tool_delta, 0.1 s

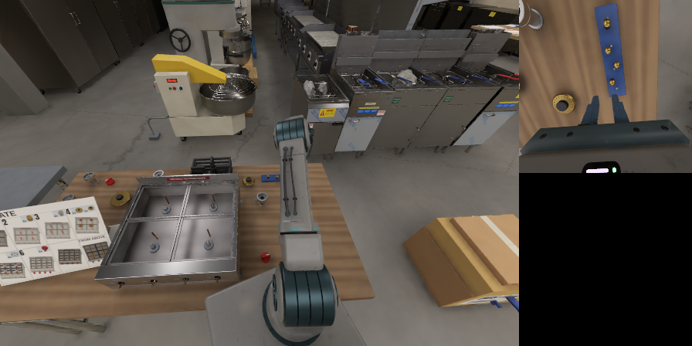R 192 741 743, -1 100 -1, 3 1 100, 23. Base. Head -21 46. Camera 854, 0 72 69, 100 0 0

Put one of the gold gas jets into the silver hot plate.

R506524534498500492500 B500500500
